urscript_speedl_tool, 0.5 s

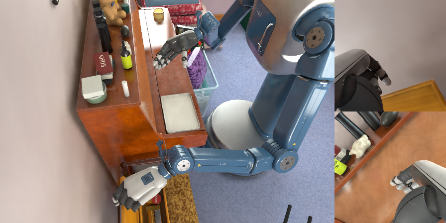R 9 678 800, -30 36 -88, -85 31 42, 136, tips 21 -16 175, 30 148 177, 6 149 178, -18 150 173, -40 147 146. L -160 886 241, -41 88 -24, 75 47 45, 45, tips 21 -21 175, 21 -112 176, 9 -62 105, -14 -57 93, -30 -55 85. Camera 1652, 0 80 61, 100 0 0

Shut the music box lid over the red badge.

speedl(in_tool([0.000, 0.000, 0.000, 0.00, 0.00, 0.00]), a=5) # right
rq_move(0) # right
set_thumb([0.000, 0.000, 0.000]) # right
set_index([0.000, 0.000, 0.000]) # right
set_middle([0.000, 0.000, 0.000]) # right
set_ring([0.000, 0.000, 0.000]) # right
set_little([0.000, 0.000, 0.000]) # right
speedl(in_tool([0.001, 0.026, 0.066, 0.01, 0.00, 0.03]), a=5) # left
rq_move(171) # left
set_thumb([0.000, 0.000, 0.000]) # left
set_index([0.000, 0.000, 0.000]) # left
set_middle([0.000, 0.000, 0.000]) # left
set_ring([0.000, 0.000, 0.000]) # left
set_little([0.000, 0.000, 0.000]) # left
